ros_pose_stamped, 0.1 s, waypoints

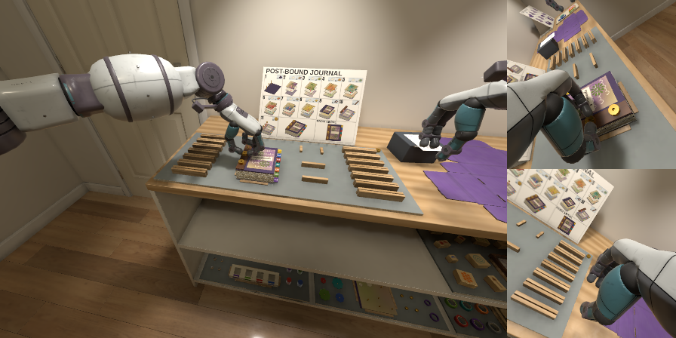R 742 -351 173, 0 0 -100, 100 0 0, 40, tips 22 28 153, 30 88 154, 6 88 154. L 795 143 58, 1 4 -100, -10 99 4, 4, tips 24 -40 132, 27 -73 136, 9 -55 79. Base. Camera 266 16 411, 78 15 -61, 18 -98 0
right_pose: {position: {x: 0.7415, y: -0.3513, z: 0.1732}, orientation: {x: -0.709, y: -0.706, z: -0.002, w: 0.001}}
right_gripper: {position: 0.0399}
right_thumb: {thumb_x: 0.0217, thumb_y: 0.0276, thumb_z: 0.1526}
right_index: {index_x: 0.0301, index_y: 0.0881, index_z: 0.1542}
right_middle: {middle_x: 0.0063, middle_y: 0.0876, middle_z: 0.1543}
left_pose: {position: {x: 0.7948, y: 0.1430, z: 0.0575}, orientation: {x: -0.048, y: 0.999, z: 0.020, w: 0.006}}
left_gripper: {position: 0.0039}
left_thumb: {thumb_x: 0.0241, thumb_y: -0.0396, thumb_z: 0.1322}
left_index: {index_x: 0.0268, index_y: -0.0730, index_z: 0.1356}
left_middle: {middle_x: 0.0086, middle_y: -0.0548, middle_z: 0.0789}
base: {forward: 0.0000, left: 0.0000, turn_left: 0.000}

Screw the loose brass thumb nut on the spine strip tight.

right_pose: {position: {x: 0.7419, y: -0.3508, z: 0.1729}, orientation: {x: -0.709, y: -0.706, z: -0.001, w: 0.001}}
right_gripper: {position: 0.0407}
right_thumb: {thumb_x: 0.0218, thumb_y: 0.0277, thumb_z: 0.1526}
right_index: {index_x: 0.0301, index_y: 0.0890, index_z: 0.1542}
right_middle: {middle_x: 0.0063, middle_y: 0.0877, middle_z: 0.1543}
left_pose: {position: {x: 0.7956, y: 0.1430, z: 0.0610}, orientation: {x: -0.090, y: 0.996, z: 0.020, w: 0.003}}
left_gripper: {position: 0.0014}
left_thumb: {thumb_x: 0.0241, thumb_y: -0.0401, thumb_z: 0.1322}
left_index: {index_x: 0.0268, index_y: -0.0720, index_z: 0.1346}
left_middle: {middle_x: 0.0086, middle_y: -0.0553, middle_z: 0.0788}
base: {forward: 0.0005, left: -0.0005, turn_left: 0.000}
